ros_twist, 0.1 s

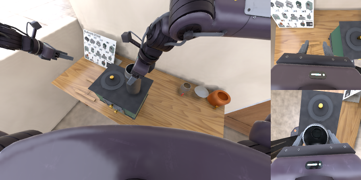R 388 29 429, 9 40 -91, 97 -23 0, 76. L 536 416 399, 51 -35 -79, -55 -83 1, 50. Base. Camera 122 5 754, 50 2 -87, 4 -100 0

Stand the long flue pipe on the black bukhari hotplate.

right_twist: {linear: {x: -0.003, y: -0.009, z: -0.029}, angular: {x: 0.00, y: 0.00, z: 0.00}}
right_gripper: {position: 0.064}
left_twist: {linear: {x: 0.000, y: 0.000, z: 0.000}, angular: {x: 0.00, y: 0.00, z: 0.00}}
left_gripper: {position: 0.050}
cmd_vel: {linear: {x: 0.000, y: 0.000}, angular: {z: 0.00}}
